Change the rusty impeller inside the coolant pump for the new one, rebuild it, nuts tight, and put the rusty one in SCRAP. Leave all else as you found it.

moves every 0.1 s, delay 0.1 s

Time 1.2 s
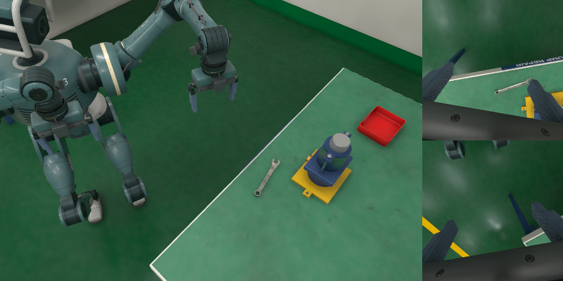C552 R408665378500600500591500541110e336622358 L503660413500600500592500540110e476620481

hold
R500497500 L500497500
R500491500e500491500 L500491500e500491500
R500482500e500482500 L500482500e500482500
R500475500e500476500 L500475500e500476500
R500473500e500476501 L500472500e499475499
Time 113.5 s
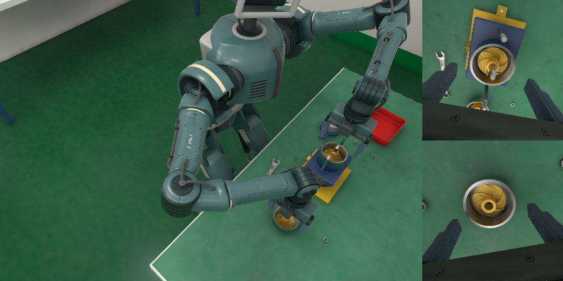C552 R556712342500600500574500433089e479648333 L598686389500600500574500433100e632617454

R469492448500500500460 L500527500
R469493447500500501460 L500518500
R469494448 L500508500
R469494448 L500502500500500500460
R469495449 L500499500500500500460
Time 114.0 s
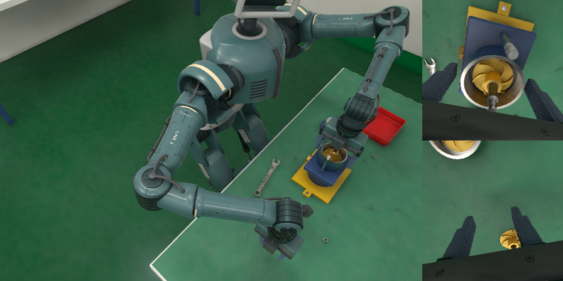C552 R540708315500600500574500433044e467648336 L598696389500600500574500433100e632621453

R472500454 L500499500500500500460
R479510466 L500500500500500500460
R488515480 L500500500500500500490
R496510491 L500500500500500500490
R499503498 L500500500500500500490
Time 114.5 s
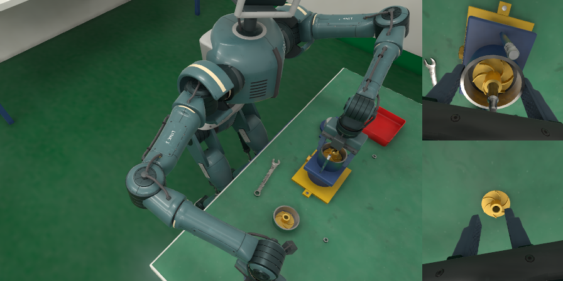C552 R529711298500600500574500433035e465650337 L598696389500600500574500433080e632621453

hold
hold
R501500500
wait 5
R500501500
hold
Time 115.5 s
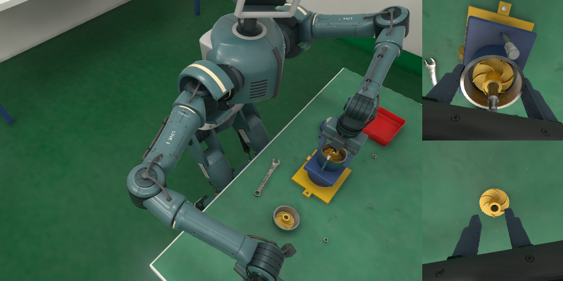C552 R529711298500600500574500433035e465650337 L598696389500600500574500433080e632621453

hold
hold
R500515498 L500488500
R500528496e504503498 L500475500
R500530497e505503498 L500467499
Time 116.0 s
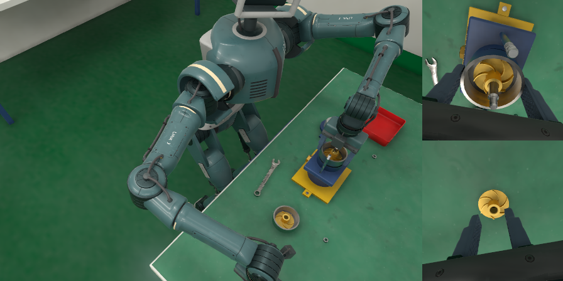C552 R529717297500600500574500433035e466651337 L598692389500600500574500433080e632619453

R500520499 L500466499
R500511500 L500467500
R500504500500500500464 L503468500e495486506
L514472498e498490507
L529477497e503496509
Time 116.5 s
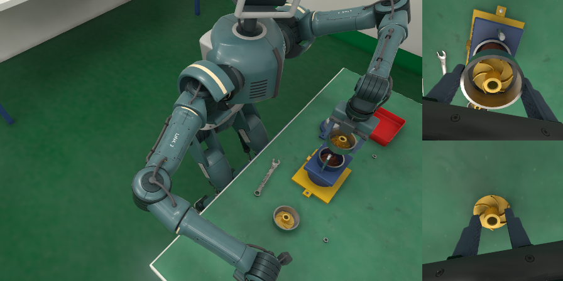C552 R529723296500600500574500433027e467651336 L600676389500600500574500433080e631613457

L546487494e508504509
L559497493e510510507
L562510493e511516504
L559521493e511521500
L551536494e510525497
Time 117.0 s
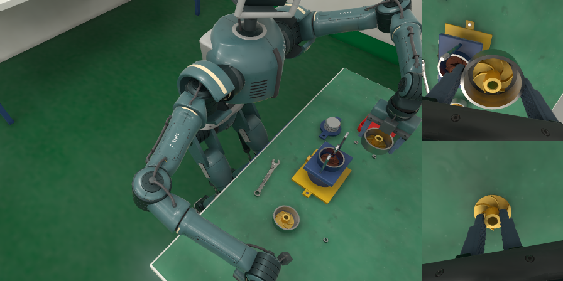C552 R530723296500600500574500433021e467651336 L628677385499600500574501433080e636619460

L543546495e509528495
L538553496e508531493
L536554495e506533491
L532557496e504535489
L525557497e501533488
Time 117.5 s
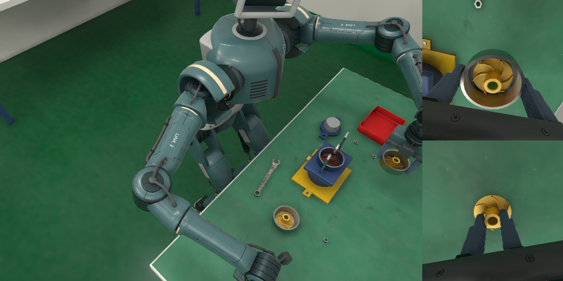C552 R530723296500600500574500433021e467651336 L648703383499600500574501433080e639635456

L515551498e500530491
L506541498e499524493
L501529499e499516496
L499519500e499509497
L499508499
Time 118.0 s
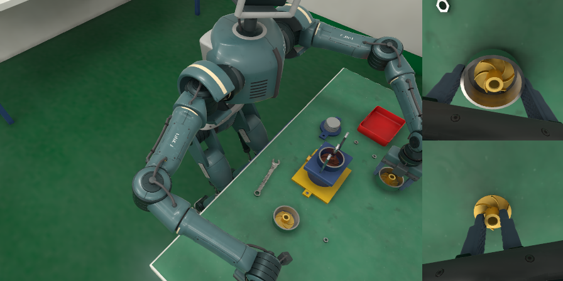C552 R530723296500600500574500433021e467651336 L653723382500600500574500433080e639647453

hold
hold
hold
L500499500
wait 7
R500497500 L500499500500500500520
R500485501 L500500500
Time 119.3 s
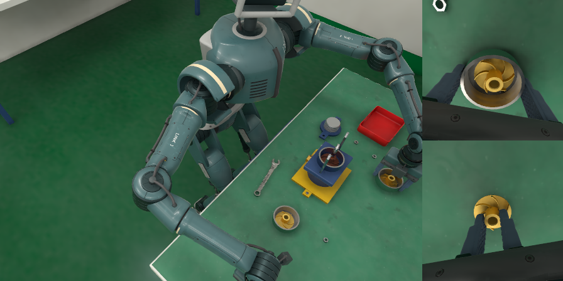C552 R530722296500600500574500433021e467651336 L653723382500600500574500433080e639647452

R501471504 L500498500
R504458512 L499491500
R507451523 L498481500
R510453535 L495470501
R512460544 L491462502500500500460
